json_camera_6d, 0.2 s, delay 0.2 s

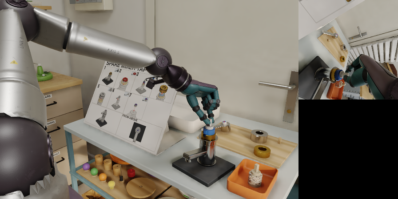R 180 60 756, 38 92 -3, 75 -29 60, 0, tips 15 36 124, 16 55 126, 6 45 64, -10 42 57, -22 41 52. Base. Camera 462, -1 -95 -32
{"arm": {"position": [0.180, 0.060, 0.756], "rotation": [-0.540, 0.254, 0.803, 0.749, -0.290, 0.596], "gripper": 0.000, "thumb": [0.015, 0.036, 0.124], "index": [0.016, 0.055, 0.126], "middle": [0.006, 0.045, 0.064], "ring": [-0.010, 0.042, 0.057], "little": [-0.022, 0.041, 0.052]}, "base": [0.000, 0.000, 0.000]}

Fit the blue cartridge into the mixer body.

{"arm": {"position": [0.180, 0.068, 0.759], "rotation": [-0.539, 0.255, 0.803, 0.750, -0.289, 0.595], "gripper": 0.000, "thumb": [0.015, 0.037, 0.124], "index": [0.017, 0.053, 0.125], "middle": [0.006, 0.045, 0.064], "ring": [-0.010, 0.042, 0.057], "little": [-0.022, 0.042, 0.052]}, "base": [0.000, 0.000, 0.000]}
